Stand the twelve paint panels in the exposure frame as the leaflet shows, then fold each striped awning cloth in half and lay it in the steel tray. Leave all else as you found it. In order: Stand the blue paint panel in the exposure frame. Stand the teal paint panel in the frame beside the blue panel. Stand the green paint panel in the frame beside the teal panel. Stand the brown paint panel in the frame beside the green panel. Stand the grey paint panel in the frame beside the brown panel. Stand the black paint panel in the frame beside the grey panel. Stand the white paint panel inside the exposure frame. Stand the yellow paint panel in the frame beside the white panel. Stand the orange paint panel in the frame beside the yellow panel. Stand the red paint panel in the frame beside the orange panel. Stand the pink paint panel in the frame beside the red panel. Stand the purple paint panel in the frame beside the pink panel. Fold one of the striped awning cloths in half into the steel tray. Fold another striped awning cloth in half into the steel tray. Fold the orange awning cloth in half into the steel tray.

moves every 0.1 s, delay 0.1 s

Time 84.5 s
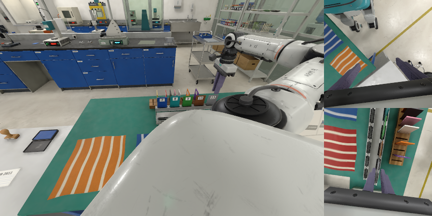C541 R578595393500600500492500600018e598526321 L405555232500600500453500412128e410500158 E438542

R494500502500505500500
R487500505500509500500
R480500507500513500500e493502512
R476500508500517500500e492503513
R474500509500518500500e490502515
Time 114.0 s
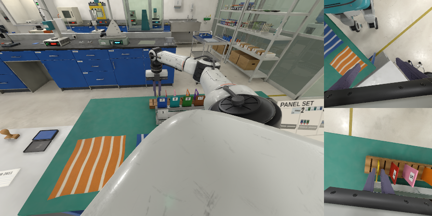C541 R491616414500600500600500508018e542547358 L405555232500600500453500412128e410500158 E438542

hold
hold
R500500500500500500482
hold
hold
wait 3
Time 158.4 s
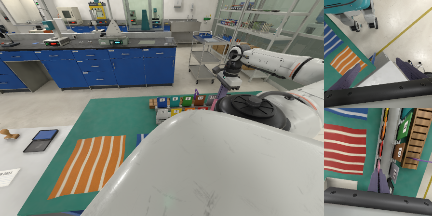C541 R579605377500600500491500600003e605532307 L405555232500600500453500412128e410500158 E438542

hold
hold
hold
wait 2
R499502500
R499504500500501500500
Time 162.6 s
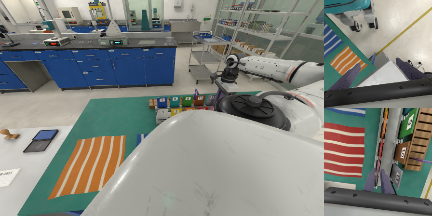C541 R578609377500600500492500600018e605532307 L405555232500600500453500412128e410500158 E438542

R500470500
R500477500
R500485500
R500493500
R500498501
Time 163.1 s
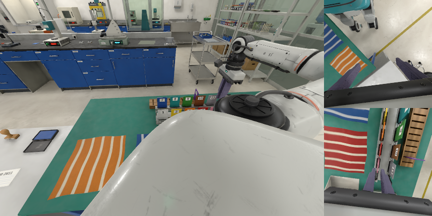C541 R579595377500600500492500600018e605529307 L405556232500600500453500412128e410500158 E438542

hold
R500500500
R499500501500501500500
R498500505500505500500
R496501510500511500500
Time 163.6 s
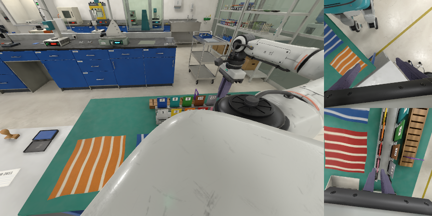C541 R578594377500600500493500600018e605529307 L405555232500600500453500412128e410500158 E438542

R494501515500515500500
R493500517500517500500
R492500517500518500500
R492500516500518500500e492501517
R493500516500518500500e492504517
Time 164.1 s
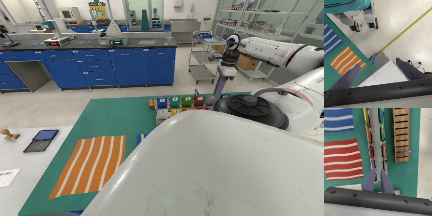C541 R575595385500600499521501598018e602528315 L405555232500600500453500412128e410500158 E438542

R493500517500518500500
R493500517501518500500
R493500517501518500500
R493500517500518500500
R492500516500518500500
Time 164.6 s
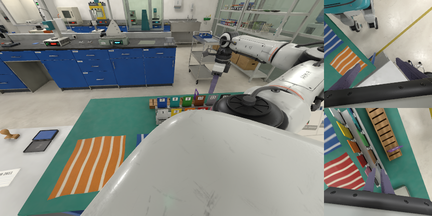C541 R571594394500600500553501585018e597528324 L405555232500600500453500412128e410500158 E438542

R492500516500518499500
R493500517501518500500
R493500517501518500500
R493500517500518500500
R493500517500517500500e487505515
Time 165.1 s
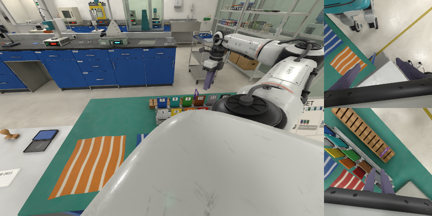C541 R567594403500600500579501561018e591529332 L405555232500600500453500412128e410500158 E438542

R493500517500517500500e487507514
R493500516500518499500
R492500517501518500500
R493500517501518500500
R493503516500517500500
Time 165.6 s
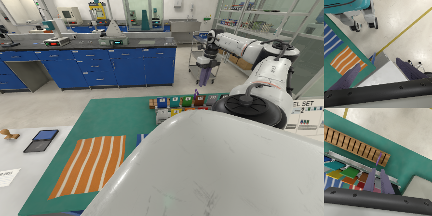C541 R563594413499600499595501531018e583531341 L405555232500600500453500412128e410500158 E438542

R494512514500514499500
R496520510501511499500
R498523505
R500522501
R500520500
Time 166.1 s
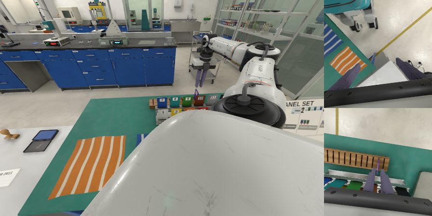C541 R560603419500600500600500508018e576533346 L405555232500600500453500412128e410500158 E438542

R500519500
R500519500
R500519500
R500518501
R500515500
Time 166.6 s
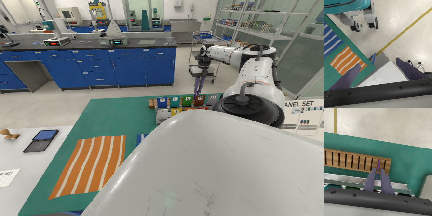C541 R560613419500600500600500509018e576534346 L405555232500600500453500412128e410500158 E438542

R500508500
hold
hold
R500499500500500500482
hold
hold
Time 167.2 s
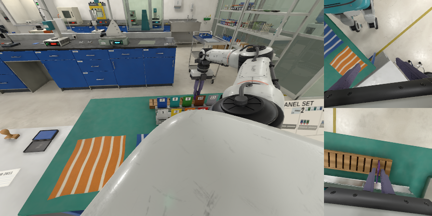C541 R560617419500600500600500509018e575534347 L405555232500600500453500412128e410500158 E438542

hold
hold
hold
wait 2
R500489500
R500476500
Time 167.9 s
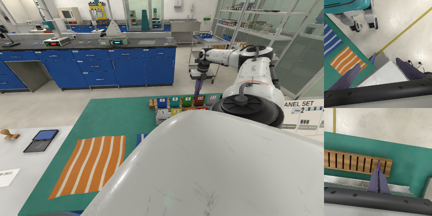C541 R560616419500600500600500509003e575534347 L405555232500600500453500412128e410500158 E438542

R500465499
R500458499e503500499
R500456500499501500500
R500456500
R500456500
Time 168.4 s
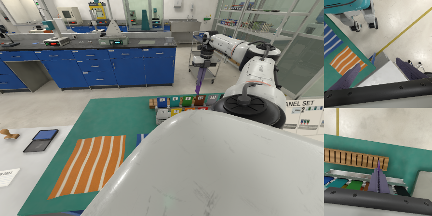C541 R560595419500600500600500508003e577533346 L405555232500600500453500412128e410500158 E438542

R501457499500499500500
R504468495500494500500
R509480490500489500500
R513490486500485500500
R514497485500483500500
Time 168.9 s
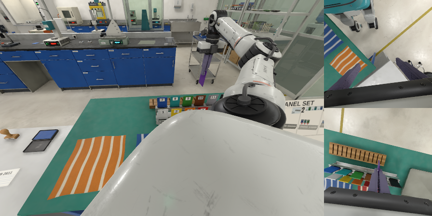C541 R563577416500600500598500519003e576531346 L405555232500600500453500412128e410500158 E438542

R514500484499482500500e517498486
R515501484499482500500e517497485
R515501484500482500500e518492482
R515500483500482500500e517488481
R514499483500482500500e515488482
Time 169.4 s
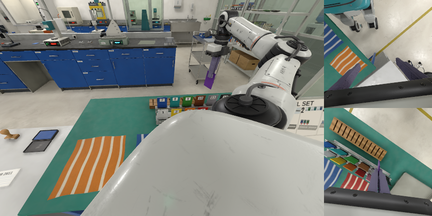C541 R572578407500600500586500551003e586529337 L405555232500600500453500411128e410500158 E438542

R514499484500482500500
R515500484499482500500
R515500484499482501500
R515500484500482500500
R515499484500482500500e511495482
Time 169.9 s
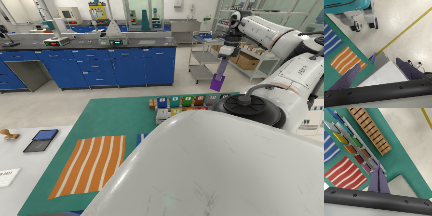C541 R580578398500600500563500578003e594525327 L405555232500600500453500412128e410500158 E438542

R515499484499483500500e509491482
R515500484499483500500e508493484
R515500484500482500500
R515499484500482500500
R515499484500482500500
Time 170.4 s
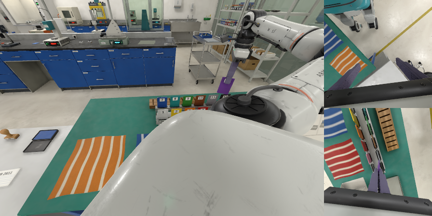C541 R588577389500600500533500594003e600522317 L405555232500600500453500412128e410500158 E438542

R515500484499482500500
R515500484499483500500
R514501485500483500500
R512509487500485500500
R510519489500488500500
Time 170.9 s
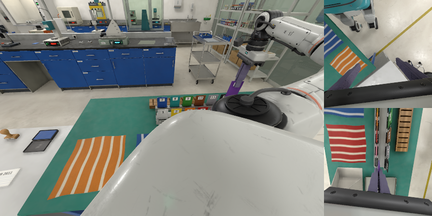C541 R596578381500600500501500600003e604523308 L405555232500600500453500412128e410500158 E438542

R506531494e505515493
R502540499500498500500e504519496
R500544501
R500543500
R500534500
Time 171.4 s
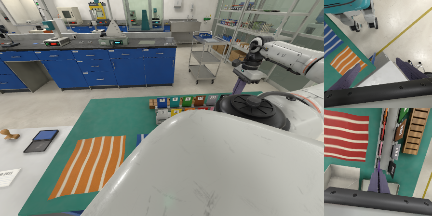C541 R598599379500600500492500600003e606531304 L405556232500600500453500412128e410500158 E438542

R500524500
R500512500
R500503500
hold
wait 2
R501502500
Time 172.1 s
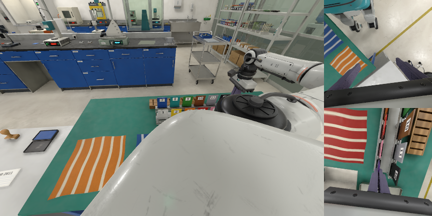C541 R598607379500600500492500600003e606534304 L405556232500600500453500412128e410500158 E438542

R501504500
R500505500
R500505500e500505501
R500506500e500506501
R500506500
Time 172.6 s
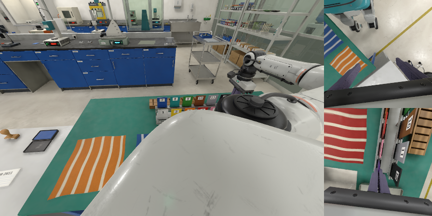C541 R598610379500600500492500600003e606535304 L405555232500600500453500411128e410500158 E438542

R500505500
R500505500
R500505500
R500505500
R500505500
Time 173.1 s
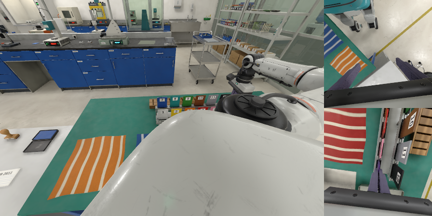C541 R598613379500600500492500600003e606537304 L405555232500600500453500412128e410500158 E438542

R500505500
R500505500
R500505500
R500505500
R500505500
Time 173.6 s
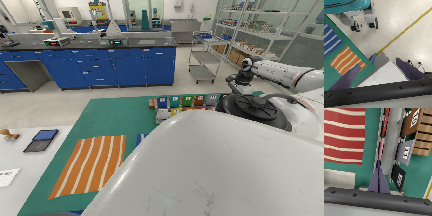C541 R598615379500600500492500600003e606537305 L405555232500600500453500412128e410500158 E438542

R500506500
R500500500
hold
hold
hold
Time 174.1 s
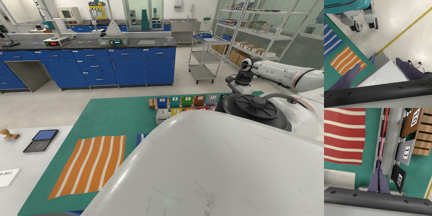C541 R598616379500600500492500600003e606537305 L405555232500600500453500412128e410500158 E438542

hold
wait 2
R500502500
R500503500
R500505500
R500506500
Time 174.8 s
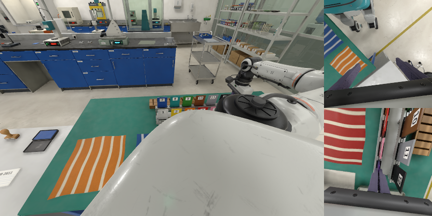C541 R599616379500600500492500600003e606537305 L405555232500600500453501412128e410500158 E438542

R500500500
hold
hold
hold
hold
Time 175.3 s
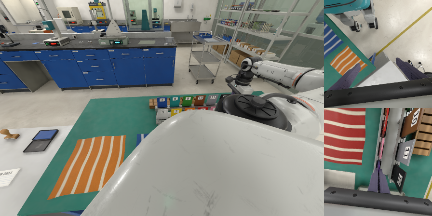C541 R598616379500600500492500600003e606537305 L405555232500600500453500412128e410500158 E438542

hold
R500501500500500500515
hold
hold
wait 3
R500495500
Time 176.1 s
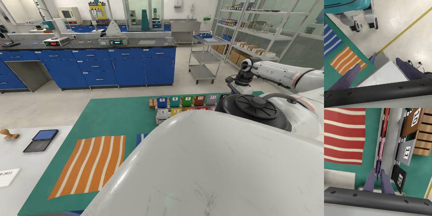C541 R598616379500600500492500600018e606537305 L405555232500600500453500412128e410500158 E438542

R500485500
R500475500
R500466500
R500461500e500489497
R500459499
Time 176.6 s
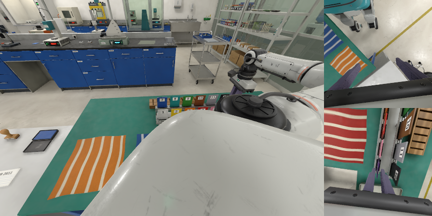C541 R598606379500600500492500600018e606533304 L405555232500600500453500412128e410500158 E438542

R500463500
R500472500
R499483500
R500493500
hold
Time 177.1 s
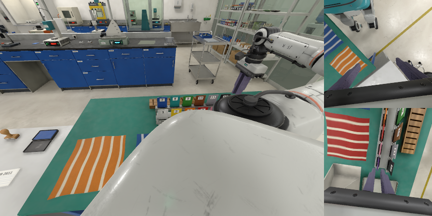C541 R598588379500600500492500600018e606527304 L405555232500600500453500412128e410500158 E438542

hold
R500500500
hold
hold
R499500500
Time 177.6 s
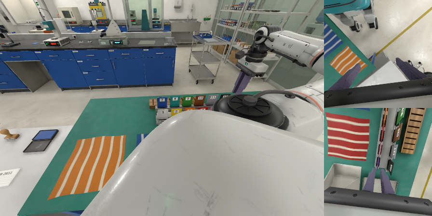C541 R598588379500600500492500600018e606526304 L405555232500600500453500412128e410500158 E438542

B500500499
R499500501 L500500501 B500500498
R499500501 L500500502 B500500496
R498500501 L500500502500501500500 B500500496
R497500502500499500500 L500500502 B500500495
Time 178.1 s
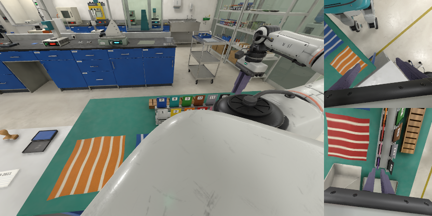C541 R598588379500600500492500600018e606526305 L405555233500600500453500412128e410500158 E438542

R495500503 B500500494
R495500503500499500500 L500500502 B500500493
R494501503500498500500 B500500492
R492501504 L501500502 B500500491
R491500504500499500500 L501500501500501500500 B500500491
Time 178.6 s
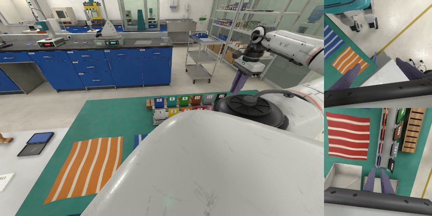C541 R595588380500600500490500599018e605526306 L405555233500600500453500412128e410500159 E438542

R491499505500498500500 L500500501 B500500490
R490500505 L500500501 B500500489
R489500505500498501500e498504507 L500500502 B500500488
R488500506500498501500 L500500502 B500500487
R487500506500498500500 L500500502 B500500486
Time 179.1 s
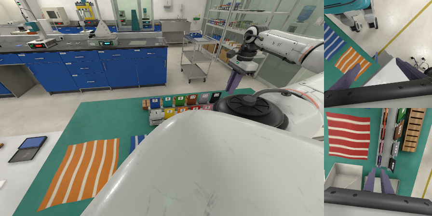C541 R590588383500600500487500599018e604526309 L405555234500600500452500412128e410500160 E438542

R486500506500497500500 L500500502500501500500 B500500485
R485500507500497500500 B500500484
R484500507500497500500 L501500501 B500500484
R482500507500497500500 B500500484
R482500507500497500500 L500500501 B500500483
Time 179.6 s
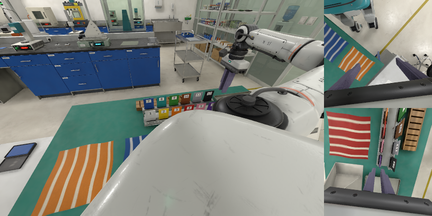C541 R582588386500600500482500598018e602526314 L406555235500600500451500413128e409500161 E438542

R481500507500497500500 L500500501 B500500482
R481500507500497500500e494504513 L500500502500501500500 B500500481
R480501507500496500500 B500500480
R479501508500496500500 L500500501 B500500480
R478500507500496500500 L500500501 B500500480
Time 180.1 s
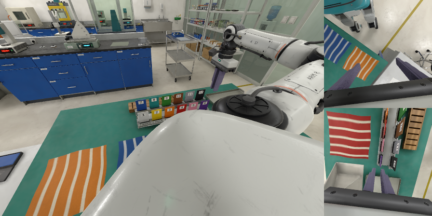C541 R571588390500600500476500597018e599527321 L406555236500600500450500413128e409500162 E438542

R476499507500496500500 B500500479
R476500507500496501500 L500500501 B500500478
R476501506500496501500 B500500478
R475500506500496500500 L500500501 B500500478
R474500506500496500500 B500500477
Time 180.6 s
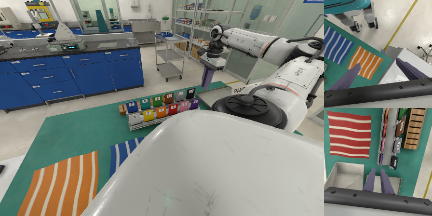C541 R559588394500600500468500595018e594527328 L406555236500600500450500413128e409499162 E438542

R473500506500496500500e489507514 L500500501 B500500477
R473500506501495500500 L501500501500501500500 B500500476
R472500506501495500500 B500500476
R472500504500496500500 B500500476
R472500504500496500500 B500500476
